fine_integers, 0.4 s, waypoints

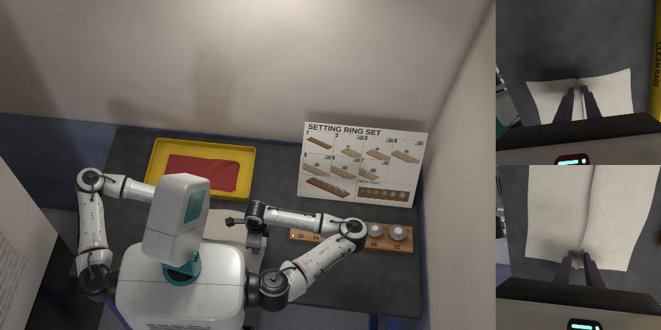R 317 -182 13, 0 0 -100, 99 -11 0, 27. L 338 34 14, -1 0 -100, 99 -11 -1, 23. Base. Camera -446 -222 1739, 54 4 -84, 5 -100 -2
31676,-18219,1342,23350,21002,-34,2668,33785,3395,1350,-23326,-20973,82,2285,0,0,0

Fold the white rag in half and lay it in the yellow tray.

31688,-18218,1041,23400,21049,-106,615,33971,3478,1041,-23355,-21010,33,0,-1,0,-1
